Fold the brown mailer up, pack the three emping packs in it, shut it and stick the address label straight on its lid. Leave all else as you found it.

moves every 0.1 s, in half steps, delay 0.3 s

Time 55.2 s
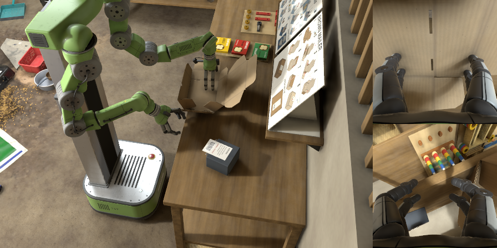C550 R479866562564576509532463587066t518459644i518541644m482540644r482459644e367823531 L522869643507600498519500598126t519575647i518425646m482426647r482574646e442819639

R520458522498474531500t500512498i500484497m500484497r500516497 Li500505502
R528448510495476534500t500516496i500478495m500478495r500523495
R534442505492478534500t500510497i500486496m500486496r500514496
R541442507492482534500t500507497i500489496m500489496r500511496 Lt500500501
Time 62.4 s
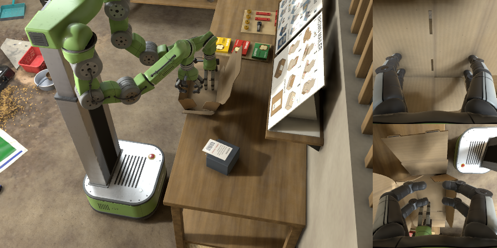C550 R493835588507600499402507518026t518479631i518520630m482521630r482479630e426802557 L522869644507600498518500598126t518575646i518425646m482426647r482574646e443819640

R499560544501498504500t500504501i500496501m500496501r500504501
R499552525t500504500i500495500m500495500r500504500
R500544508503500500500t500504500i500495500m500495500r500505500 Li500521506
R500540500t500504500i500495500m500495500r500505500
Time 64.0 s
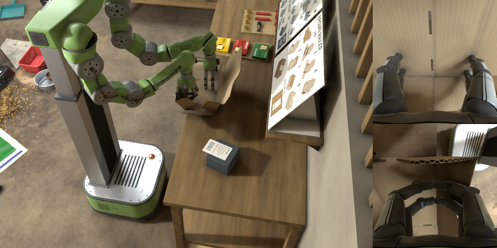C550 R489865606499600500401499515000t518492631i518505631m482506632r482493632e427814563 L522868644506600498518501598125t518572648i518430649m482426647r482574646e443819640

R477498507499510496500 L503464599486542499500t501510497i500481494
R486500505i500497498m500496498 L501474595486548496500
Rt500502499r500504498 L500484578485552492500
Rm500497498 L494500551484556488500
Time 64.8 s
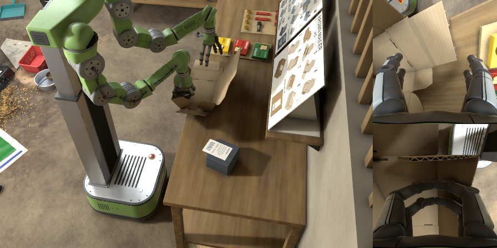C550 R485865608501600499402501521000t518492631i518504631m482505631r482493631e423816562 L523855672505597477562514577126t518574647i518427647m482426647r482574646e451809654

Rm500497498 L485518513481562479500
Ri500498498 L485520513483560481500
Rm500498498 L487518512484556482500
Rr500503498 L490510506489538488500
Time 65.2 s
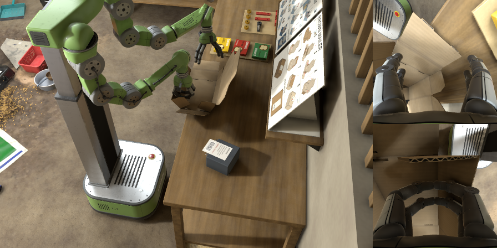C550 R485865608501600500402501521000t518492631i518504631m482506631r482493631e423816562 L520859675506592462592510539126t518574647i518427647m482426647r482574646e451808659

L494502502495516494500
L496498498500504497500
Rr500502498
hold
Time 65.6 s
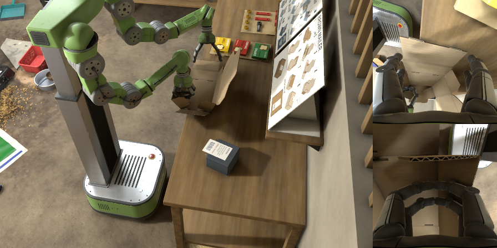C550 R485865608501600499402501521000t518492630i518505630m482506631r482493631e423816562 L518863677500587451600502504126t518574647i518427647m482426647r482574646e454804664

hold
hold
hold
hold
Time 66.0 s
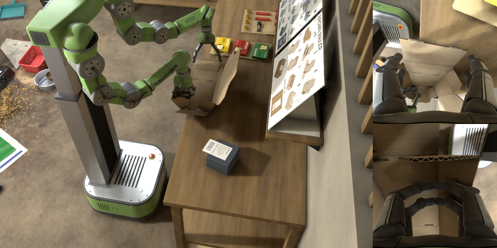C550 R485865608501600499402501521000t518492630i518505630m482506630r482493630e423816562 L517863677500587450600500500126t518574647i518427647m482426647r482574646e454804664

R496498498 L497498497
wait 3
Lt500502499i500498499m500499499r500501500
Rm500498499 Lt500509495i500490496m500491496r500509496
Lt500519488i500480489m500481489r500519489
Lt500523483i500476484m500476484r500524484
Rr500502499 Lt500519485i500480486m500480486r500520486
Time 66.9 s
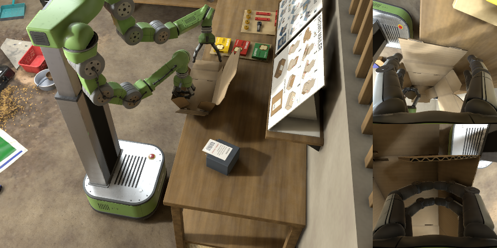C550 R485865608501600499402501521000t518492630i518505630m482506630r482493630e423816562 L518863677500587450600500500126t518574647i518426647m482426646r482575646e454805664

Lt500510491
hold
Lt500500499
hold
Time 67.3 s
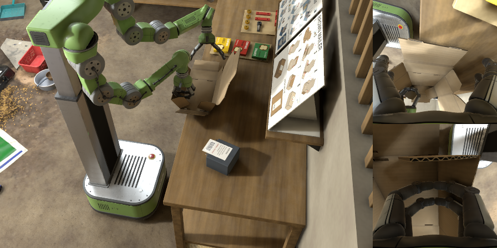C550 R485865608501600499402501521000t518492630i518505630m482506630r482493630e423816562 L518863677500587450600500500126t518598631i518403633m482403633r482597633e454805664

R499488499t500500499i500500499m500501499r500500499
R499466499t500493500i500508500m500509500r500492500
R499450499t500487501i500516501m500517501r500484501
R497446500t500485502i500518501m500518501r500483501
R494450500
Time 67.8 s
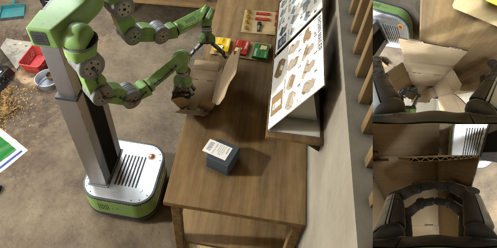C550 R485865608501600499402501521000t518492630i518505630m482506630r482493630e423815562 L518863677500587450600500500126t518601627i518397629m482398629r482602629e454805664

R492456500500500497500t500496500i500506500m500505500r500495500
R482470500498500491500
R464488502495500483500t500501499
R456502504494500476500m500499500r500501500
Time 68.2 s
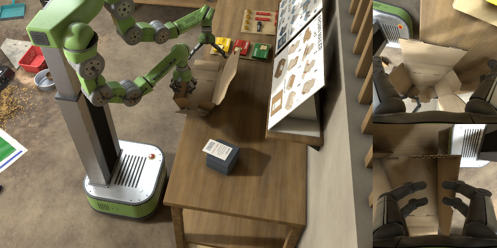C550 R485855608502600500402502521026t518478631i518520631m482522631r482478631e424812563 L518863677500587450600500500126t518601627i518397629m482398629r482602629e454805664

R452506506493500474500 L496496498
R452508506493498474500
R453510504493500474500m500499500r500501500
R463508503496500480500
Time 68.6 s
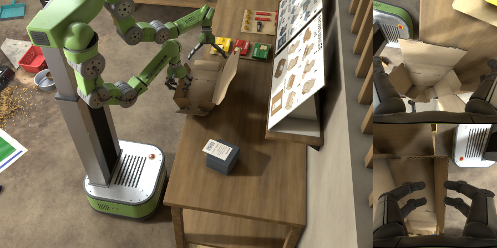C550 R480851608513599498403513521031t518476631i518523631m482525631r482475631e417814561 L518863677500587450600501500126t518601627i518397629m482398629r482602629e454805664

R479504500498500489500
hold
hold
R497498500
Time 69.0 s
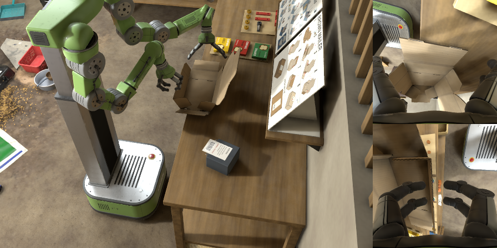C550 R472852609529595494407530519031t518477631i518523631m482524631r482476631e407819557 L517863677500587450600500500126t518601627i518397629m482398629r482602629e454804664

hold
hold
hold
R512514495501500501500t500502500i500498500m500498500r500502500
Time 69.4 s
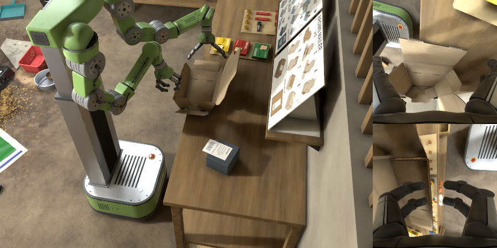C550 R471853609532595493407533519031t518477631i518523631m482523631r482477631e406819556 L517863677500587450600500500126t518601627i518397629m482398629r482602629e454804664

R526530490501498504500t500502499i500495498m500496498r500504498
R529538490501498504500t500502500i500498500m500498500r500502500
R523536493t500504500i500495500m500495500r500505500
R519534494501500501500i500496501r500504501
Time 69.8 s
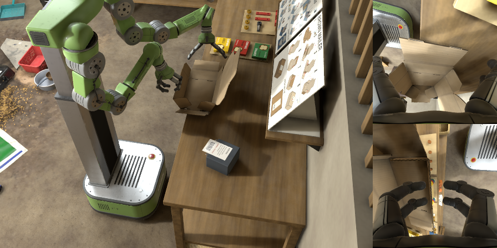C550 R472854609531595493407532519029t518478631i518523631m482523631r482478631e407819556 L517863677500587450600500500126t518601627i518397629m482398629r482602629e454805664

R516530494t500503500i500495500m500495500r500504500
R512526495t500503500i500495500m500495500r500505500
R507520496t500503500i500495500m500495500r500505500
R504510496t500503500i500495500m500495500r500505500
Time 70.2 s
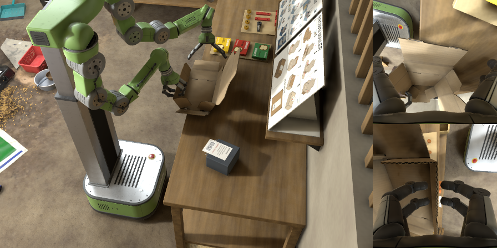C550 R477862608528596494406529519020t518481631i518518631m482518630r482482630e409821556 L518863677500587450600500500126t518601627i518397629m482398629r482602629e454805664

R501504499t500504500i500495500m500495500r500505500
Rt500504500i500495500m500495500r500505500
R499500499t500504500i500495500m500495500r500505500
Rt500504500i500495500m500495500r500505500
